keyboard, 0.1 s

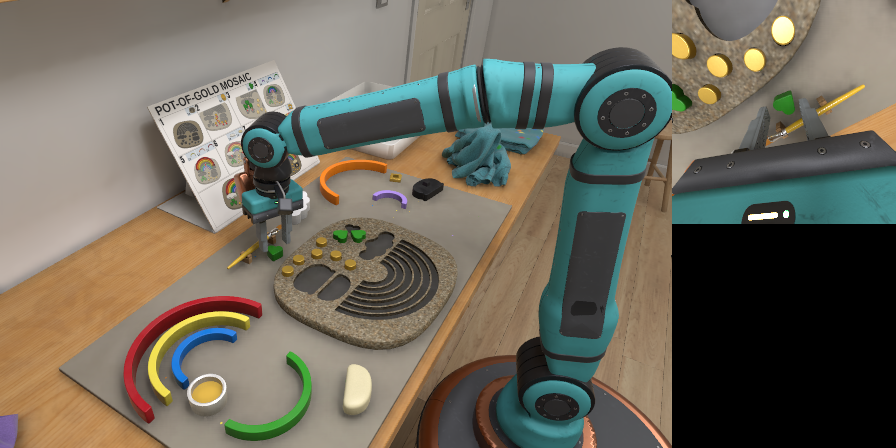R -111 596 804, -1 100 -1, -82 -1 -57, 42. Camera 645, 1 57 82, 100 -2 0

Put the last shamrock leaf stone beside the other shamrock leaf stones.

> f4
